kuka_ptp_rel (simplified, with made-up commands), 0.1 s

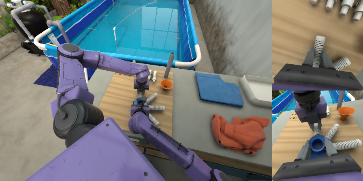R joints 47 -12 87 91 -25 80 43, 357 292 95, 62 57 -55, 68 -73 0, 46. L joints 109 76 48 114 56 77 62, 440 371 51, 8 7 -99, 69 -73 0, 26. Torso joints 769. Base. Head 47 53. Camera 101 55 677, 41 44 -80, 73 -68 0

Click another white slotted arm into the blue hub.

R: PTP_REL {A1 -0.08, A2 -0.10, A3 0.00, A4 -0.31, A5 0.02, A6 -0.26, A7 0.09}
R: GRIP(35.3)
L: PTP_REL {A1 0.05, A2 0.25, A3 -0.16, A4 1.09, A5 -0.66, A6 0.22, A7 0.88}
L: GRIP(0.3)
